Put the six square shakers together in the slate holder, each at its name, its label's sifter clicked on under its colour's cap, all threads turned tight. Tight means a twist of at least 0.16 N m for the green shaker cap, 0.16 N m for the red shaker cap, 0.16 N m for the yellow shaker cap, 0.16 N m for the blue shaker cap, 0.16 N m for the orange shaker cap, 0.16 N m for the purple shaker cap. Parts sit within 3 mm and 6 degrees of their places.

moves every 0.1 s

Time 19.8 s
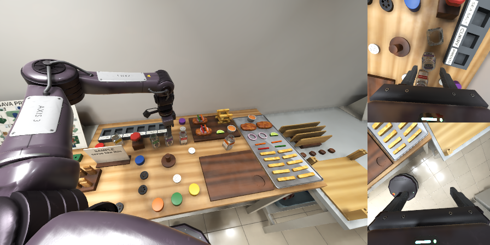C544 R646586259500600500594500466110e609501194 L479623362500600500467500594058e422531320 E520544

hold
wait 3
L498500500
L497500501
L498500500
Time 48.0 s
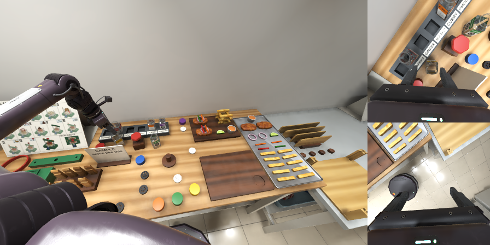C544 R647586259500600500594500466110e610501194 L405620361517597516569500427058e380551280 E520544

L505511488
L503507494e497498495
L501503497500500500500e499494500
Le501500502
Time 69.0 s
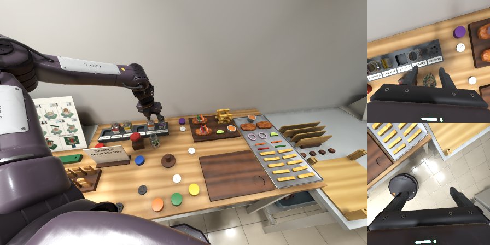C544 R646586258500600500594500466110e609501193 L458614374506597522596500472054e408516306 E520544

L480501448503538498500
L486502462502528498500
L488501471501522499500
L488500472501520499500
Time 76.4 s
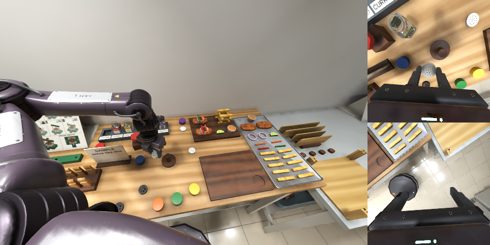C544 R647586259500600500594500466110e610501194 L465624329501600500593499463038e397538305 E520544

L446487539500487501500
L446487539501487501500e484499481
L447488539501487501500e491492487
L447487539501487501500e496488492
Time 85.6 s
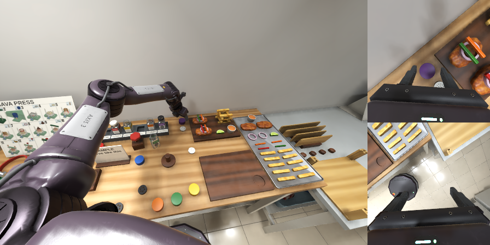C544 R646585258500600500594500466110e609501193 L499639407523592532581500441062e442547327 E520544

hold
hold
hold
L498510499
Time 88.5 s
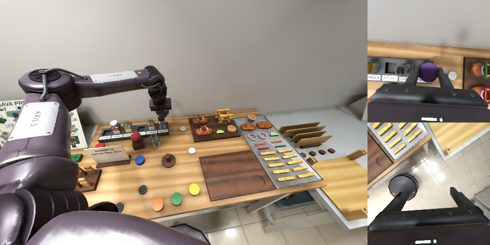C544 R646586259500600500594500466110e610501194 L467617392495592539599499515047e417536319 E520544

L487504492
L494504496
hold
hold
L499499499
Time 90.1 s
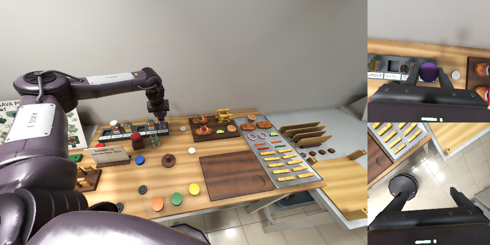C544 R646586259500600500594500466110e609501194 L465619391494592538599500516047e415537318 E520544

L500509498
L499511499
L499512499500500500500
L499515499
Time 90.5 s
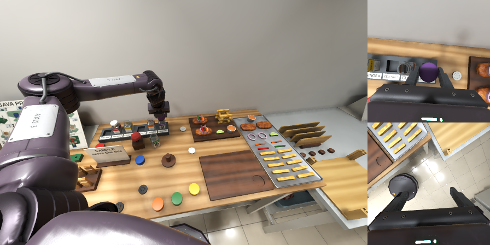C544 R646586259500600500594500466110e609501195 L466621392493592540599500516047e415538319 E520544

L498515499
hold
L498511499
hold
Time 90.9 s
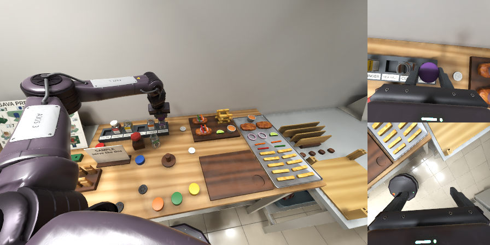C544 R646586259500600500594500466110e610501195 L466623392493592540599501516047e416539320 E520544

hold
L498510499499500499510
hold
hold
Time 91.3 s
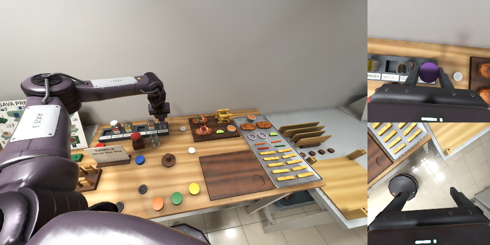C544 R646586259500600500594500466110e610501195 L465624392493592539599501516056e416539320 E520544

hold
L499500499498499498500
L499498496492493497500
L499498496485486496500
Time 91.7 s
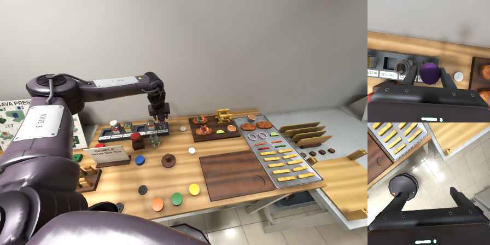C544 R646585258500600500594500466110e610501194 L465625391493595530597500523057e417540320 E520544

L499500497480482495500
L501501497479482493500
L501500497484485493500e532503510
L500499497490490495500
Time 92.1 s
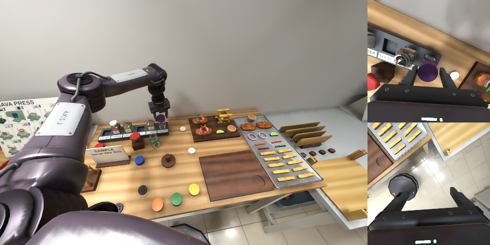C544 R646586258500600500594500466110e609501193 L465626390498600503589500546057e430541324 E520544

L499498498495495497500
hold
hold
hold
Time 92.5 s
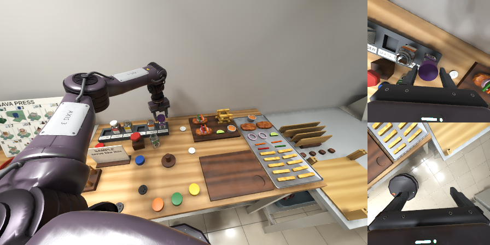C544 R646586258500600500594500466110e609501193 L466625390500600500588500548057e433541325 E520544

L499500499
hold
L499499498500500500487
hold
hold
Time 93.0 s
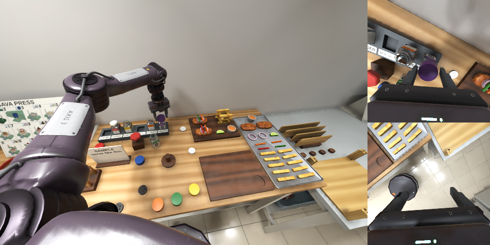C544 R646586258500600500594500466110e609501193 L466625390500600500588500548057e433541325 E520544

L499500499
hold
hold
L498501499501513500496e505496501
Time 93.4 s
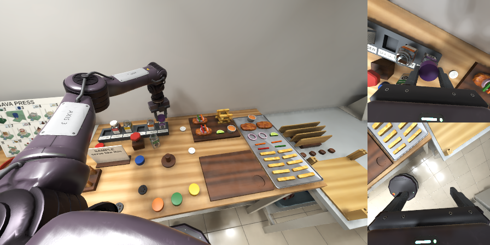C544 R646586259500600500594500466110e609501194 L466625390500600500589500546047e433541325 E520544

L498502499501536500500
L498502499500552500500
L498502499500558501500
L499502499500558501500e507492500
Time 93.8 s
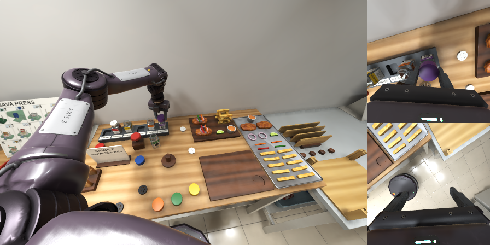C544 R646586259500600500594500466110e609501194 L466626390500600500596500471047e434538325 E520544

L499502499500558500500
L499502499500559500500
L499502499501559500500
L499502499501558500500e503497500
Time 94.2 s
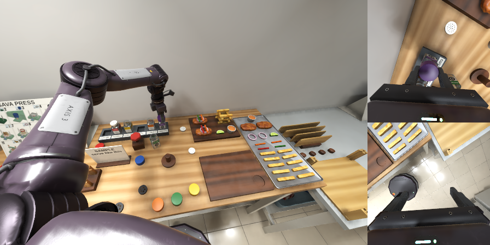C544 R646586259500600500594500466110e609501194 L465626390500600500539500408047e435534325 E520544

L499502499500558500500
L500502499500558500500e504502501
L500502499500558499500e501505501
L500502499500559499500e501505501
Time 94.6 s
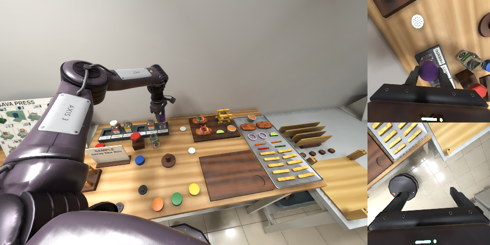C544 R646586259500600500594500466110e609501194 L465626390500600500454500411047e435534325 E520544

L500502498500559500500
L500502498500558500500e503503501
L500502498500558499500
L500502498500558499500e501504501
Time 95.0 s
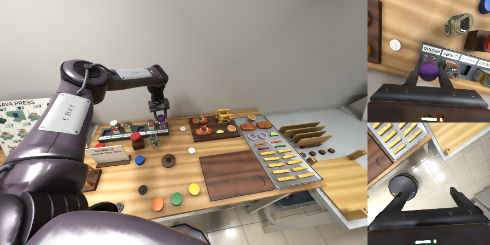C544 R646586259500600500594500466110e609501194 L465626390500600500402500478047e436533324 E520544

L500502498500559499500
L500502498499558499500e503504501
L500502498499558499500e503507502
L500502498500558499500
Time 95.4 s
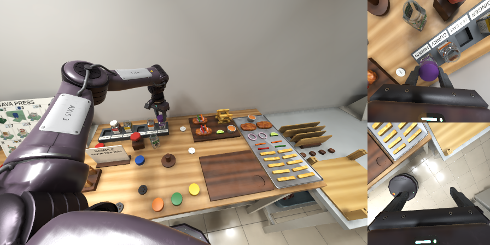C544 R646586259500600500594500466110e609501194 L465626390499600500421499561047e436534325 E520544

L500502498500559499500e502502501
L499502498499559499500e504506502
L499502498499558499500e504505502
L499501498499553500500
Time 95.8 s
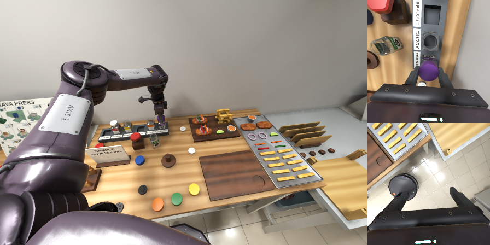C544 R646586259500600500594500466110e609501194 L465626390499600500496500600047e435534325 E520544

L499500498500543500500
L499500498500531499500
L499500498499519500500
L499500498499509500500
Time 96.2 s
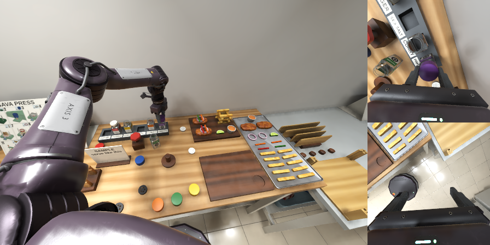C544 R646586258500600500594500466110e609501193 L466626390499600500536500593047e436532324 E520544

hold
hold
L499500498500500500510
hold
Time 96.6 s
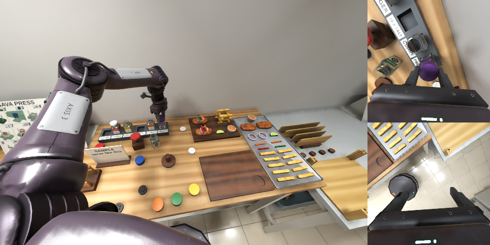C544 R646586258500600500594500466110e609501193 L465626390500600501537499593047e436531324 E520544

hold
L499499499499500500500
L499499499499496500500
L499499499500477500500
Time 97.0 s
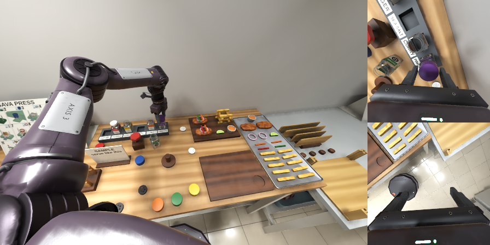C544 R646586258500600500594500466110e609501193 L466626390500600500530500595057e436532324 E520544

L499500499500456500500
L498500499500446500500
L498500499500445500500
L499499499500445500500
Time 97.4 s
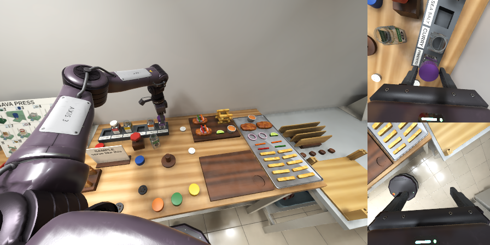C544 R646586258500600500594500466110e609501193 L465626390500600499453500588057e435536325 E520544

L499499498500444500500
L499500498501444500500e500506501
L499500499501445500500
L499499499500445500500e505501501
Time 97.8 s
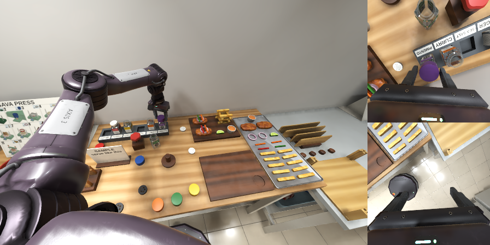C544 R646586258500600500594500466110e609501193 L465626390500600500403500523057e433539325 E520544

L499499499500445500500
L500499499500445500500e504502501
L499500498500444500500e504501501
L499499499500444500500
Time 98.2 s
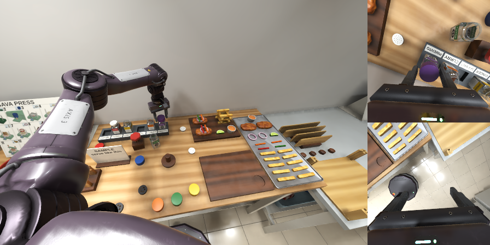C544 R646586258500600500594500466110e609501193 L466626390500600500418500443057e433539325 E520544

L498499499500445500500e504501501
L499500498500445500500
L500499498500445500500e505499501
L498500498500444500500e505498501
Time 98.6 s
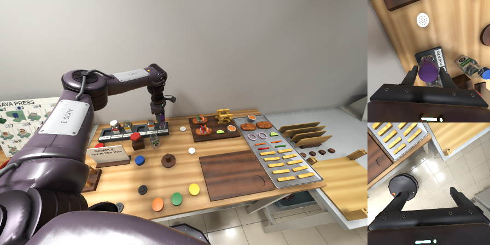C544 R646586258500600500594500466110e609501193 L465626390500600500488500401057e433539325 E520544

L499499499500444500500
L499500499500444500500e504502501
L499500499500446500500
L500498499500451500500e506499501
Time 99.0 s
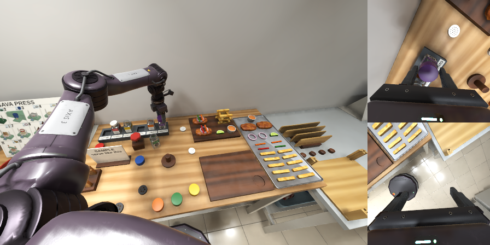C544 R646586258500600500594500466110e609501193 L466626390500600500565500424057e433540325 E520544

L498500498500458500500
L499499499500475500500
hold
hold
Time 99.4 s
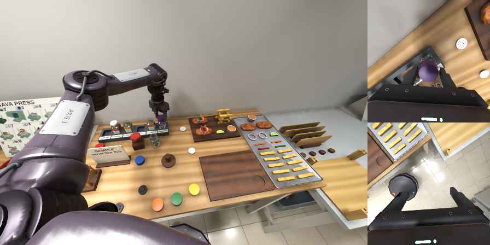C544 R646586258500600500594500466110e609501193 L465626390500600500585500447057e433540325 E520544

hold
hold
L499499498
hold
L499499498
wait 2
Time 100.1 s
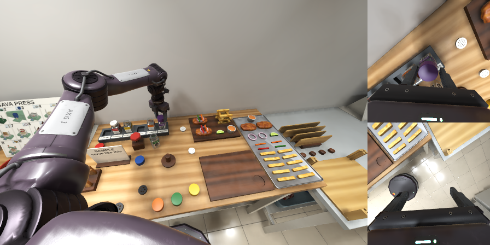C544 R646586258500600500594500466110e609501193 L465626390500600500585500447057e433540325 E520544

L499500499500500500486
hold
hold
hold
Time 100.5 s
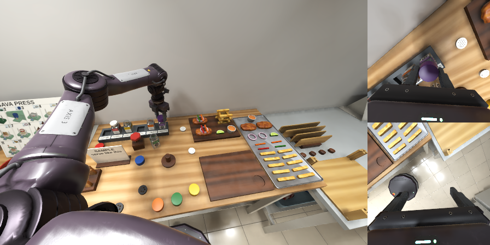C544 R646586258500600500594500466110e609501193 L465626390500600500585500447047e433540325 E520544

hold
L499499498501500500493
L499499498501504500500
L499500499500524499500
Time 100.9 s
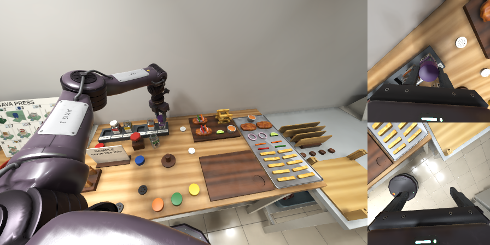C544 R646586258500600500594500466110e609501193 L465626390500600501581500441047e432539325 E520544

L499501499499546500500
L499501499500556500500e510491501
L500501498500558500500
L500501498500558500500
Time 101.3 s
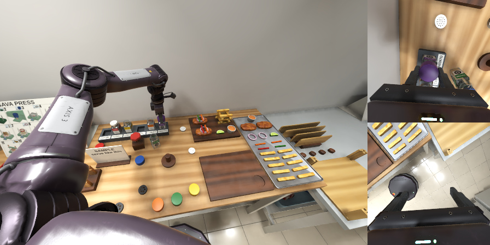C544 R646586259500600500594500466110e609501194 L465626390500600500510500401047e434536325 E520544

L500501498500558500500
L500501498500558499500e504500501
L500501498500558499500
L499501498500558499500e502503501
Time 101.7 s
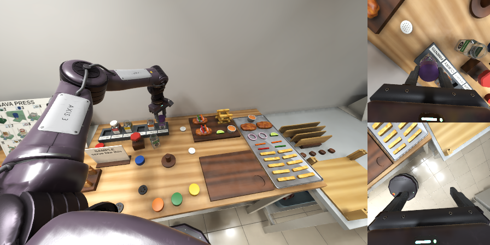C544 R646586259500600500594500466110e609501194 L465626390500600500430500429047e435533324 E520544

L500501498500558499500e503505502
L500501498500557499500e503505502
L500501498500558499500e503502501
L500501498500558499500e503502501
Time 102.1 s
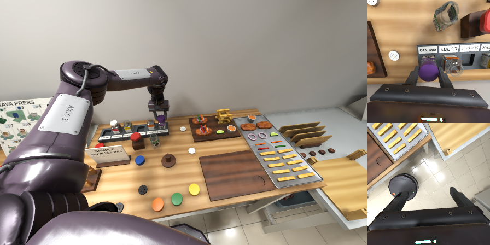C544 R646586258500600500594500466110e609501194 L465627390499600500400499508047e435534324 E520544

L500501498499558499500e503504501
L500501498499558499500
L500501498499558499500e503503501
L500501498499558499500e502505501
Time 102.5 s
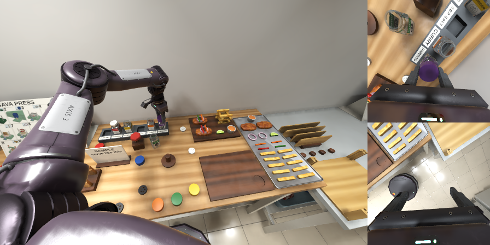C544 R646586258500600500594500466110e609501193 L465627390499600500443499582047e435534324 E520544

L500501498499556499500e502505501
L500501497499548499500
L500501497499538499500e504501501
L500501498500527500500
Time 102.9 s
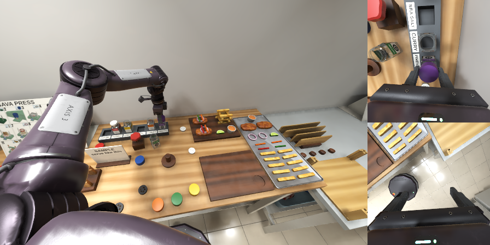C544 R646586258500600500594500466110e610501193 L465627390500600500502500600048e435534324 E520544

L501501498500517500500e505504502
L500500497499508500500
hold
hold
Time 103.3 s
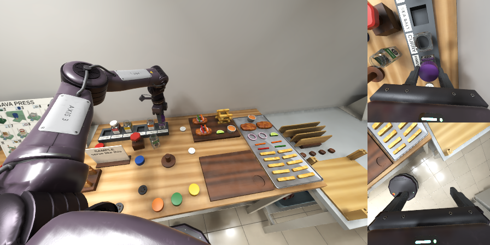C544 R646586258500600500594500466110e609501193 L465627390499600500512500599047e435534324 E520544

L499500498500502499510
L499500498500502500508
hold
hold
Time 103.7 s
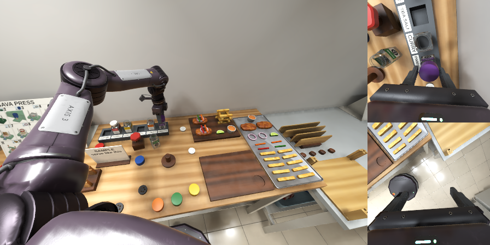C544 R646586258500600500594500466110e609501193 L465627390499600500513500599057e435534324 E520544

hold
L499499499500500499500
L499497499
L499485499
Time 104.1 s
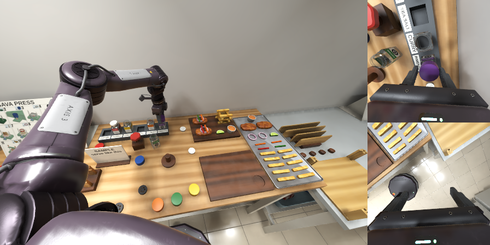C544 R646586258500600500594500466110e609501193 L465626389500600500513500599055e435534324 E520544

L500472497500498500500
L508464490500491500500
L518466480500482500500
L529488471500471501500
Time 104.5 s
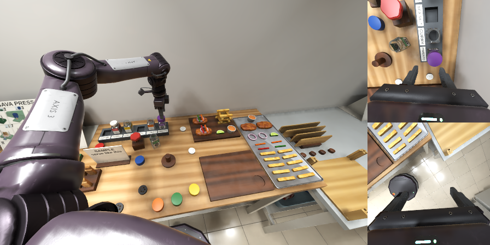C544 R646586258500600500594500466110e609501193 L471612384500600501493499600055e432528322 E520544

L536514465500463500500e502507503
L538527462499458500500e505511504
L538528463499456500500e509515506
L539528462500456500500e511519507
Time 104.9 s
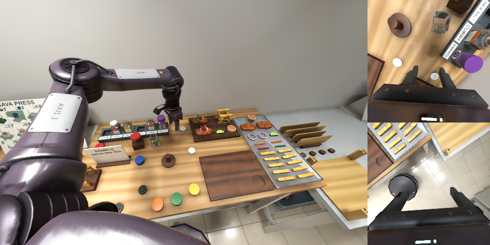C544 R646586259500600500594500466110e609501194 L489624368499600499436500576055e433532323 E520544

L539527462500455499500e514521507
L538527463500458499500e520515506
L535526465500462500500e523512505
L529524470500469500500
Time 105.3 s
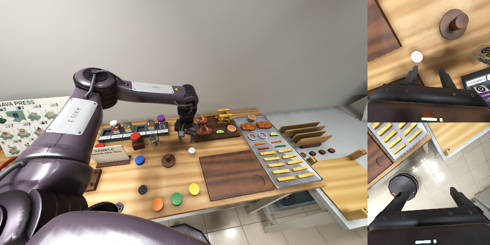C544 R646586259500600500594500466110e609501194 L505635353500600499404500527055e440538326 E520544

L523521476500478500500
L515516485500487500500
L507513492
L502507496500499499500
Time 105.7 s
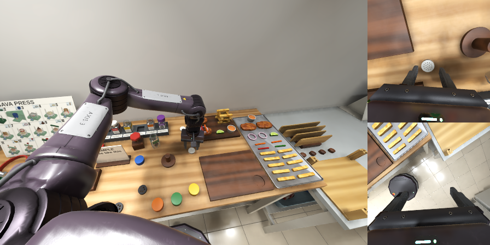C544 R646586259500600500594500466110e609501194 L511642347499600499401499510055e446544327 E520544

hold
hold
hold
hold
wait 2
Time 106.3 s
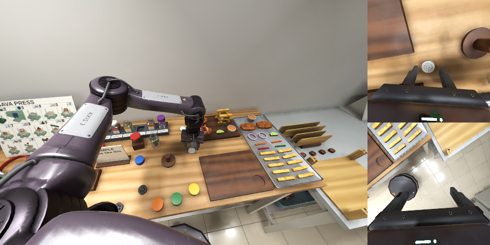C544 R646586259500600500594500466110e609501194 L511642347500600499401500510055e446544327 E520544

L498499501
hold
hold
hold
L500508500
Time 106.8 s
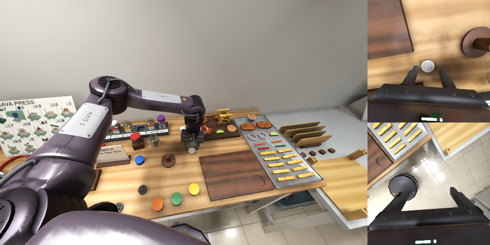C544 R646586259500600500594500466110e609501194 L511642347500600499401500510055e446544327 E520544

L501517500
L500517500
L499512499
L498506499
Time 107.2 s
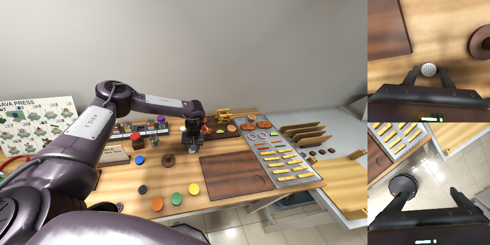C544 R646586259500600500594500466110e609501194 L512649348500600499401500510055e448548327 E520544

hold
hold
hold
L499499500501500500466
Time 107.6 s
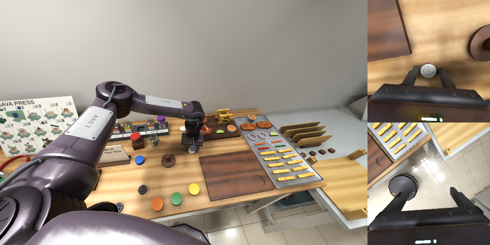C544 R646586259500600500594500466110e609501194 L512649348500600500401500510055e448548327 E520544

hold
L499499499500500500500
hold
hold
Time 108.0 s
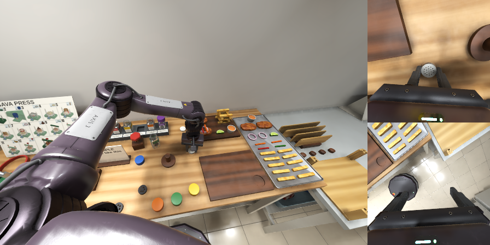C544 R646586259500600500594500466110e609501194 L512649348500600500401500510039e448548327 E520544

hold
L498497500
L496484501500496500500
L492469504500489500500
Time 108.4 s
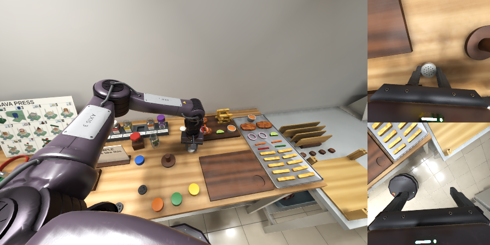C544 R646586259500600500594500466110e609501193 L511645348500600500400500506038e447547327 E520544

L480457511500478500500e482473497
L467453519500468500500e475464494
L457458525500461500500e471471492
L451467529500458500500e472479491
